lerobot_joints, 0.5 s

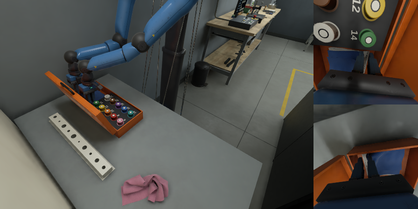R joints 8 12 81 3 -85 -98, 537 -266 67, 14 4 -99, -99 0 -14, 16. L joints -40 39 36 -5 -68 -49, 537 -143 59, 14 -2 -99, 99 0 14, 16. Torso joints 845. Base. Camera 827 596 701, -58 -44 -69, -64 77 4
{"right_j1.pos": 7.9, "right_j2.pos": 12.0, "right_j3.pos": 80.6, "right_j4.pos": 3.3, "right_j5.pos": -85.1, "right_j6.pos": -97.8, "right_grip.pos": 17, "left_j1.pos": -39.8, "left_j2.pos": 38.7, "left_j3.pos": 36.3, "left_j4.pos": -4.5, "left_j5.pos": -67.8, "left_j6.pos": -49.2, "left_grip.pos": 17, "t1.pos": 845.0, "forward.pos": 0.0, "left.pos": 0.0, "turn_left.pos": 0.0}

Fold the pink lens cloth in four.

{"right_j1.pos": 7.3, "right_j2.pos": 11.7, "right_j3.pos": 90.3, "right_j4.pos": 1.7, "right_j5.pos": -98.4, "right_j6.pos": -96.9, "right_grip.pos": 25, "left_j1.pos": -39.6, "left_j2.pos": 33.9, "left_j3.pos": 55.6, "left_j4.pos": -1.9, "left_j5.pos": -86.2, "left_j6.pos": -50.5, "left_grip.pos": 25, "t1.pos": 845.0, "forward.pos": 0.2, "left.pos": 0.0, "turn_left.pos": 0.0}
